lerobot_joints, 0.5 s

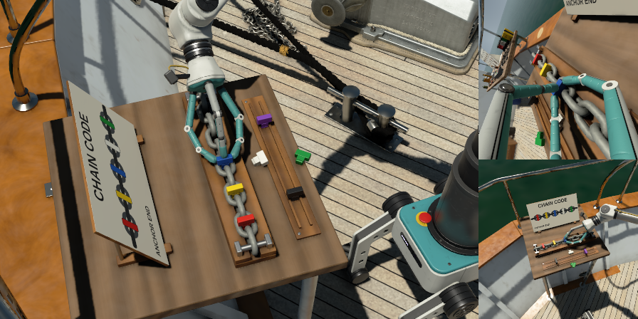R joints 85 54 -89 90 141 -51 106, 638 -93 876, 7 86 -50, -4 -50 -87, 17, tips 0 -6 194, 19 4 198, -19 3 198. Torso joints 285. Base. Camera 882 696 1928, -20 -58 -79, -94 35 -1
{"j1.pos": 85.3, "j2.pos": 53.6, "j3.pos": -89.4, "j4.pos": 90.1, "j5.pos": 140.8, "j6.pos": -50.7, "j7.pos": 106.4, "grip.pos": 10, "thumb_x.pos": 0.0, "thumb_y.pos": -5.9, "thumb_z.pos": 193.8, "index_x.pos": 19.2, "index_y.pos": 4.1, "index_z.pos": 197.8, "middle_x.pos": -19.2, "middle_y.pos": 3.3, "middle_z.pos": 197.8, "t1.pos": 284.8, "forward.pos": 0.0, "left.pos": 0.0, "turn_left.pos": 0.0}

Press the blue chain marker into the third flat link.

{"j1.pos": 82.5, "j2.pos": 52.8, "j3.pos": -88.8, "j4.pos": 87.3, "j5.pos": 141.1, "j6.pos": -51.4, "j7.pos": 103.7, "grip.pos": 4, "thumb_x.pos": 0.0, "thumb_y.pos": 3.7, "thumb_z.pos": 189.3, "index_x.pos": -13.1, "index_y.pos": -7.0, "index_z.pos": 185.0, "middle_x.pos": 12.5, "middle_y.pos": -7.5, "middle_z.pos": 184.8, "t1.pos": 284.1, "forward.pos": 0.0, "left.pos": -0.2, "turn_left.pos": 0.0}
